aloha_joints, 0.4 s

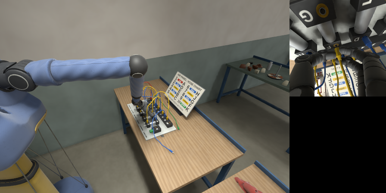R joints 2 95 -55 102 -21 -43 87, 447 -932 919, 28 -60 -75, 96 13 25, 1, tips 0 -15 158, 15 13 160, -15 5 157. Torso joints 926. Base. Camera -621 -824 1847, 82 -2 -57, -4 -100 -2
[0.038, 1.662, -0.959, 1.775, -0.365, -0.751, 1.525, 0.01, 0.000, -0.015, 0.158, 0.015, 0.013, 0.160, -0.015, 0.005, 0.157, 0.926, 0.000, 0.000, 0.000]

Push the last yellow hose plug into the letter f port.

[0.036, 1.648, -0.959, 1.762, -0.357, -0.754, 1.513, 0.00, 0.000, -0.005, 0.153, 0.015, -0.001, 0.153, -0.015, 0.004, 0.157, 0.926, 0.000, 0.000, 0.000]
